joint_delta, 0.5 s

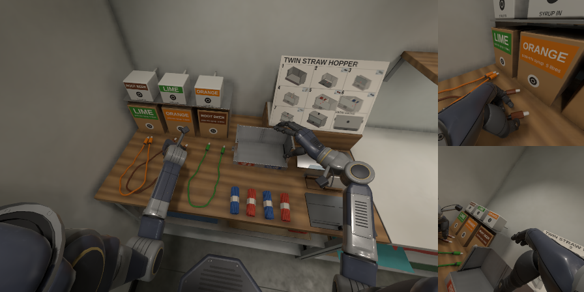R joints 62 22 -51 93 90 -57 -61, 544 -164 204, 48 57 -67, 53 42 74, 96, tips 15 -12 123, 21 106 124, 4 106 125, -13 107 122, -28 104 102. L joints 8 14 -9 83 -28 -55 90, 595 270 37, 55 -21 -81, -36 -93 -1, 14, tips 15 -26 124, 15 -67 125, 6 -44 75, -10 -40 66, -21 -39 60. Torso joints 669. Base. Camera 109 10 675, 63 9 -77, 14 -99 0

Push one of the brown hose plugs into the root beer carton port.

Rt500500500r500500500 L504499502479505525499501t500500500i499499500m500500500r500500500l500500500 B500500500
